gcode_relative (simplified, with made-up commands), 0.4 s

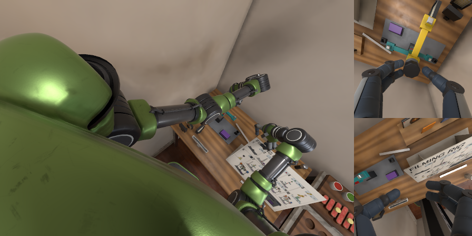R 524 -220 320, 5 -6 -100, -58 -81 2, 46, tips 0 -32 129, 12 31 131, -12 31 131. L 673 25 303, 0 0 -100, -3 100 0, 36, tips 0 27 146, 12 -26 146, -12 -26 147. Base. Camera 85 35 1029, 35 26 -90, 58 -81 0

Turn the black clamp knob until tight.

T1 G91 G1 X0.0 Y0.0 Z0.0 A0.0 B0.0 C0.0 S46.0
T2 G91 G1 X0.7 Y-0.3 Z0.2 A-0.5 B-0.1 C-18.6 S18.6
T2 M100 (thumb) 0.0 -10.1 -3.5
T2 M100 (index) 0.0 6.9 -2.0
T2 M100 (middle) 0.0 6.7 -1.9
